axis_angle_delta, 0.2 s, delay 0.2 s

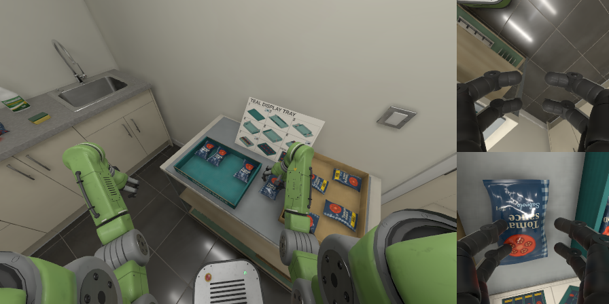R 474 -266 64, 13 16 -98, 62 76 20, 57, tips 18 -38 147, 18 34 147, -18 37 147, -18 -37 147. L 435 394 135, 0 0 -100, 0 100 0, 24, tips 19 20 131, 18 -20 131, -18 -20 131, -18 19 130. Base. Camera 110 -7 745, 65 -6 -76, -9 -100 0

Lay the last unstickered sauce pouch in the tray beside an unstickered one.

right position: -0.3 -0.5 0.2; rotation: 0.80 -0.60 -0.01 2.7; gripper: 3.2; thumb: 0.0 1.4 0.0; index: 0.0 -1.2 0.0; middle: 0.0 -1.3 0.0; ring: 0.0 1.2 0.0
left position: 0.0 0.0 0.0; rotation: 0.92 0.38 -0.06 0.1; gripper: 2.4; thumb: 0.0 0.0 0.0; index: 0.0 0.0 0.0; middle: 0.0 0.0 0.0; ring: 0.0 0.0 0.1
base: 0.0 0.0 0.0
